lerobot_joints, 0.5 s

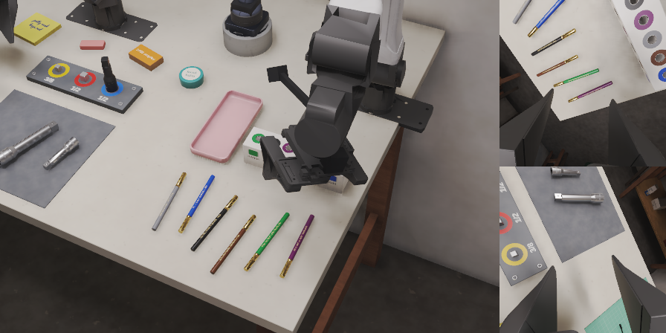R joints -44 -10 127 53 51 58, 317 -358 120, 53 36 -77, 85 -25 46, 75. L joints -6 4 102 62 78 42, 373 267 119, 22 -19 -96, -70 66 -29, 75. Camera 973 543 890, -57 -33 -76, -45 89 -4
{"right_j1.pos": -43.8, "right_j2.pos": -10.4, "right_j3.pos": 127.4, "right_j4.pos": 53.4, "right_j5.pos": 51.3, "right_j6.pos": 58.5, "right_grip.pos": 100, "left_j1.pos": -5.8, "left_j2.pos": 4.4, "left_j3.pos": 101.8, "left_j4.pos": 62.2, "left_j5.pos": 78.0, "left_j6.pos": 42.3, "left_grip.pos": 100}

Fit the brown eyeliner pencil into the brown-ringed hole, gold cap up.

{"right_j1.pos": -43.8, "right_j2.pos": -10.4, "right_j3.pos": 127.4, "right_j4.pos": 53.4, "right_j5.pos": 51.3, "right_j6.pos": 58.5, "right_grip.pos": 100, "left_j1.pos": 2.2, "left_j2.pos": 8.4, "left_j3.pos": 99.5, "left_j4.pos": 59.4, "left_j5.pos": 83.9, "left_j6.pos": 30.4, "left_grip.pos": 100}
